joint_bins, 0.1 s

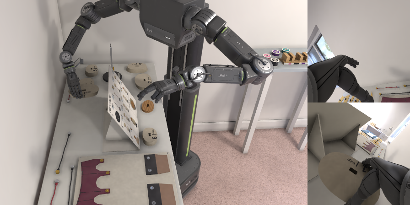R joints 32 65 -72 77 125 -44 -78, 388 -342 134, -19 10 -98, 50 86 -1, 81, tips 13 -19 99, 18 96 100, 4 90 105, -10 90 102, -24 88 86. L joints -20 65 11 133 39 -28 41, 472 260 442, 50 -35 -79, -81 14 -57, 81, tips 13 10 103, 20 -89 104, 5 -89 105, -8 -33 56, -18 -33 50. Torso joints 902. Base. Camera 1152 876 1124, -60 -52 -60, -68 74 4

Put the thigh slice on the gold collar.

132 138 130 140 124 116 127 255 128 128 128 128 128 128 128 128 128 128 128 128 128 128 128 128 128 128 128 128 128 128 255 128 128 128 128 128 128 128 128 128 128 128 128 128 128 128 128 128 128 128
